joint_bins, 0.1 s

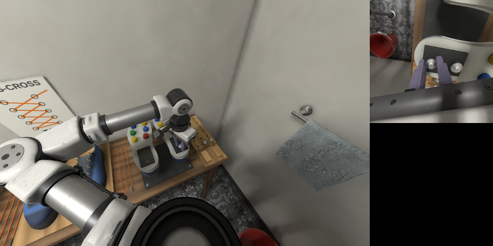R joints -73 98 80 135 77 91 -23, 570 25 175, 0 0 -100, 64 77 0, 21. Torso joints 658. Base. Camera 251 1 639, 70 1 -72, 2 -100 0

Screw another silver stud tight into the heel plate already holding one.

129 125 127 127 129 131 167 28 128 128 128 128
